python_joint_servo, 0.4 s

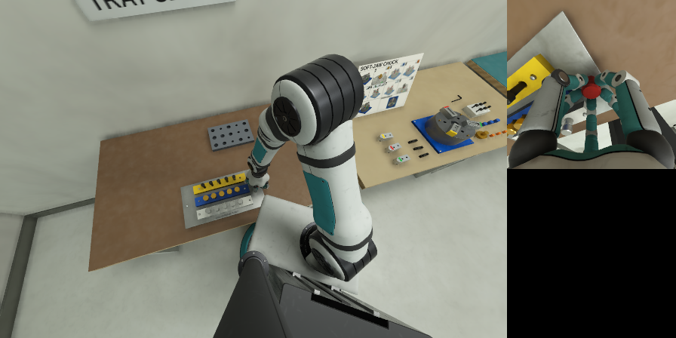R joints -51 34 134 0 12 -167, 279 273 51, 0 0 -100, -79 -62 0, 29, tips 0 -23 147, 21 -7 147, 13 18 147, -13 18 147, -22 -7 146. Torso joints 803. Base. Head 18 66. Camera -2 207 875, 39 12 -91, 30 -95 0
arm.servo_j([-0.892, 0.590, 2.347, 0.007, 0.206, -2.923])
arm.gripper.move(0.029)
arm.move_thumb(0.000, -0.023, 0.147)
arm.move_index(0.021, -0.007, 0.147)
arm.move_middle(0.013, 0.018, 0.147)
arm.move_ring(-0.013, 0.018, 0.147)
arm.move_little(-0.022, -0.007, 0.146)
torso.move(0.803)
base.move(0.000, 0.000, 0.000)
head.move(0.307, 1.147)

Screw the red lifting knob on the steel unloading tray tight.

arm.servo_j([-0.893, 0.592, 2.351, -0.010, 0.196, -2.322])
arm.gripper.move(0.010)
arm.move_thumb(0.000, 0.001, 0.132)
arm.move_index(-0.010, 0.004, 0.125)
arm.move_middle(-0.007, -0.009, 0.125)
arm.move_ring(0.006, -0.008, 0.125)
arm.move_little(0.009, 0.002, 0.125)
